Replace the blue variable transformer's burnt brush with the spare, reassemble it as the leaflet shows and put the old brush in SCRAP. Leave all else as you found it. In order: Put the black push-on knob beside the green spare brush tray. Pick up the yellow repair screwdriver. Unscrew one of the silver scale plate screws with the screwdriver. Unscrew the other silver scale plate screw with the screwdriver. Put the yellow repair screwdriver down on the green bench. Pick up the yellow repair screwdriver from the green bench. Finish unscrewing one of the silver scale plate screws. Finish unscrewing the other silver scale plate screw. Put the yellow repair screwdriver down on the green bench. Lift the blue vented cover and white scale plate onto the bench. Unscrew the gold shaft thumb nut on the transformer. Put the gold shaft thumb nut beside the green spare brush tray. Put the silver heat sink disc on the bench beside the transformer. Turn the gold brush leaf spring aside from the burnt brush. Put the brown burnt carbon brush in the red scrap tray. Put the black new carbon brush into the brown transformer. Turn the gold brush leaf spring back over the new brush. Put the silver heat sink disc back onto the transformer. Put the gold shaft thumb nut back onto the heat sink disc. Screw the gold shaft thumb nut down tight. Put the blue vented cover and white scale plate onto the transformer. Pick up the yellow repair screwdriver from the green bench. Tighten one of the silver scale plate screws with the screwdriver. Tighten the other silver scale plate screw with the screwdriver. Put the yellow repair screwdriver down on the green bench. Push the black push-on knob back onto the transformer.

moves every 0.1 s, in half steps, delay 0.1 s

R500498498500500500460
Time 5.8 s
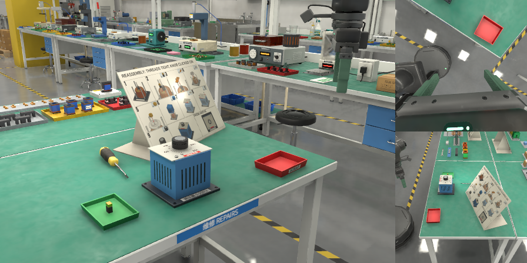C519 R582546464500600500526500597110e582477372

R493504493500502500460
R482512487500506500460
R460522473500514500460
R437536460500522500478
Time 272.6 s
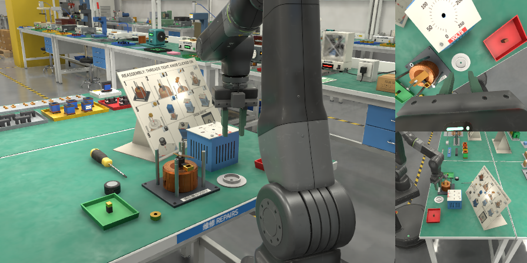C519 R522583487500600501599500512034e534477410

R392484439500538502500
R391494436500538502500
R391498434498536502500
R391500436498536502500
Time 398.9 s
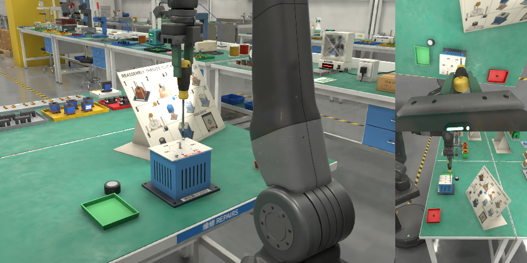C519 R491545491499600500553500585031e527476406

R501498496500384500500
R500498498500384500500
R500498498502386500500
R500502498500386500500
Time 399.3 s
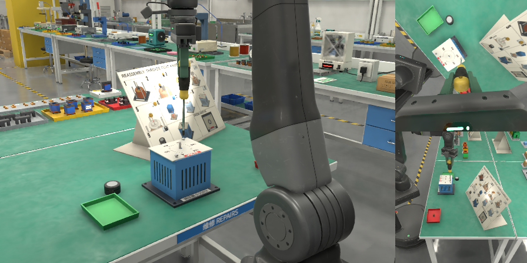C519 R491545491500600500470500596031e527476406

R501506496500392500500
R501512496500428500500
R501514496502468500500
R500510498502508500500
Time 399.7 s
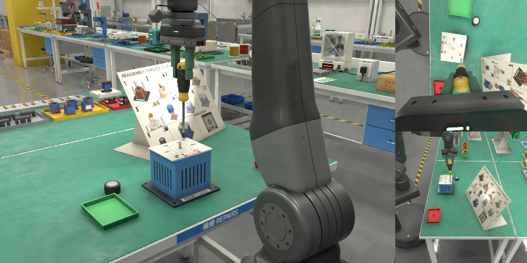C519 R491547491500600500419500559031e527476406

R500504498500538500500
R500504500500576500500
R500504500500606500500
R500504500500618500500
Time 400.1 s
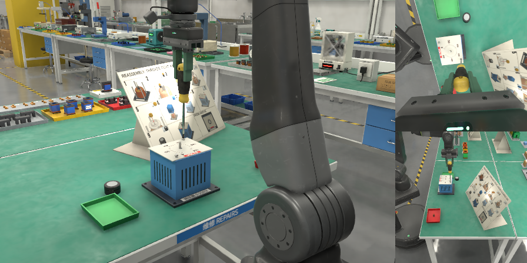C519 R491547491500600500447500585031e527476406

R500504500500620500500
R500504498500622500500
R500504498500622500500
R500504500500622500500
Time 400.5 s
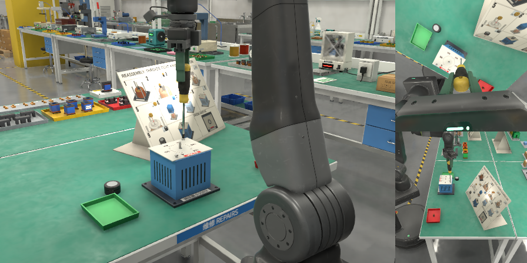C519 R491547491500600500533500594031e527476406

R500502500500622500500
R500502500500622500500
R500502498500622502500
R500502498502622502500
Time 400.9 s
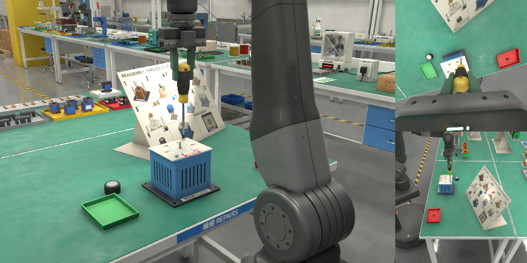C519 R491547491500600500594500534031e527477406

R500502498502620500500
R500502500500620500500
R500502500500622502500
R500502498502622502500
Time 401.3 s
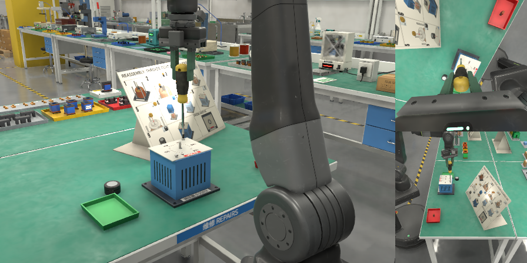C519 R491548491500600500585500448031e527477407

R500502498502622500500
R500502498502622500500
R500502498500622500500
R500502498502622500500
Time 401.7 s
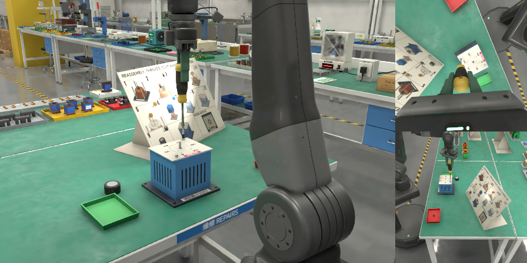C519 R491548491500600500513500401031e527476406

R500502498500616500500
R500502498500592500500
R500500498500560500500
R500494498
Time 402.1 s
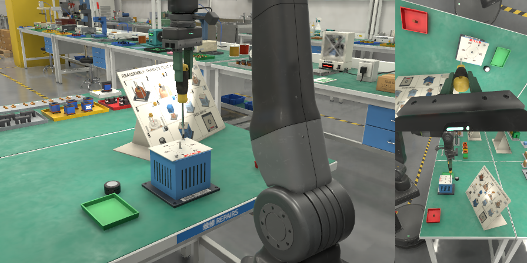C519 R491548491500600500442500418031e527476406

R500486498502494500500
R500484498502446500500
R500488498500406500500
R500492500500390500500
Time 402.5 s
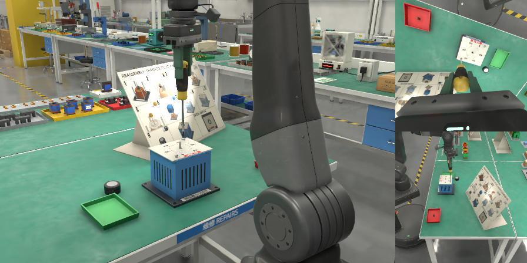C519 R491545491500600500461500408031e527476406

R502496500500388500500
R502498498500386500500
R500498498500386500500
R498498498500386500500
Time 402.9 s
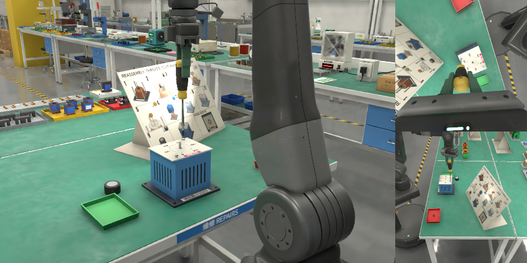C519 R491545491500600500543500410031e527476406

R498498498502384500500
R500498498502384500500
R501498496500386498500
R500500498500386498500
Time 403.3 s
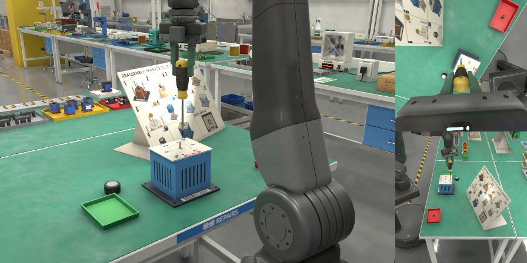C519 R491545491500600500596501473031e527476406

R498500498500386500500
R500498498500386500500
R501498496500386500500
R501498496500386500500
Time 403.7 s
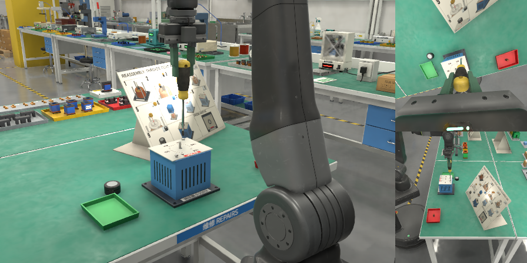C519 R491545491500600500584500555031e527476406

R501498496500386500500
R500498498502384500500
R500498498502384500500
R501498496500386500500
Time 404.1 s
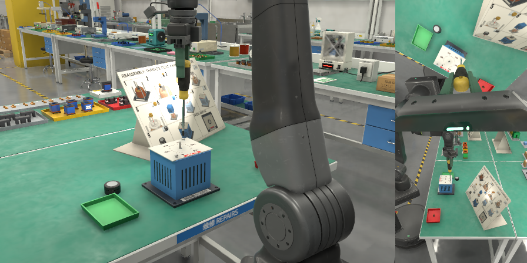C519 R491545491500600500513500599031e527476406

R501498496500386498500
R500502498502386500500
R500506498502392500500
R501512496500426500500
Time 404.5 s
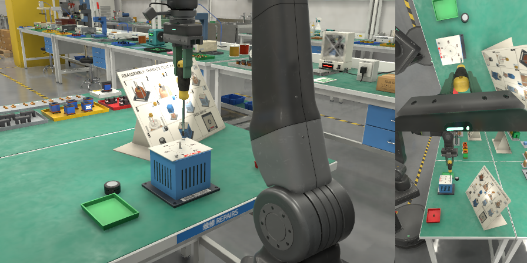C519 R491546491500600500434500575031e527476406

R501514496500466500500
R500510498500488500500
hold
R500502498
